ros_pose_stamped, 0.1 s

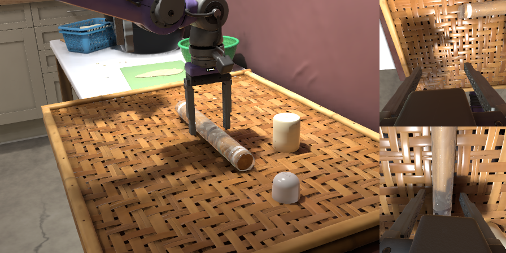R 628 -90 62, 1 2 -100, 100 -7 1, 64. L 518 137 209, 0 0 -100, 0 -100 0, 80. Camera 279 -922 434, 32 87 -38, 93 -36 -5
right_pose: {position: {x: 0.6285, y: -0.0897, z: 0.0624}, orientation: {x: -0.733, y: -0.681, z: -0.009, w: 0.002}}
right_gripper: {position: 0.0643}
left_pose: {position: {x: 0.5180, y: 0.1365, z: 0.2091}, orientation: {x: 1.000, y: 0.000, z: 0.000, w: 0.000}}
left_gripper: {position: 0.0800}

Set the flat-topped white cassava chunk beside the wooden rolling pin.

right_pose: {position: {x: 0.6309, y: -0.0913, z: 0.0894}, orientation: {x: -0.783, y: -0.621, z: -0.031, w: 0.007}}
right_gripper: {position: 0.0799}
left_pose: {position: {x: 0.5178, y: 0.1365, z: 0.2092}, orientation: {x: 1.000, y: 0.000, z: 0.000, w: 0.000}}
